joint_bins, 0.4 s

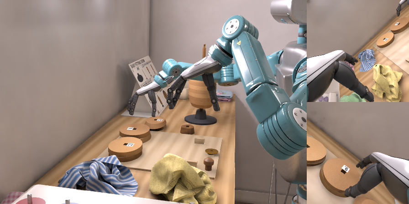R joints 76 33 -62 82 51 -62 42, 670 -162 885, 3 19 -98, 99 10 5, 79, tips 15 1 125, 21 91 128, 4 99 126. L joints 57 66 -6 138 76 -109 49, 408 318 1054, 0 0 -100, -100 0 0, 96, tips 15 12 123, 21 -106 124, 4 -106 125. Torso joints 231. Base. Camera 312 1260 1289, 21 -95 -24, -98 -22 2

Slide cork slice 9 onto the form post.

127 129 128 130 128 128 129 175 128 151 132 128 116 130 128 122 128 129 128 128 129 129 127 129 255 128 128 128 128 128 128 128 128 128 128 128 128 128
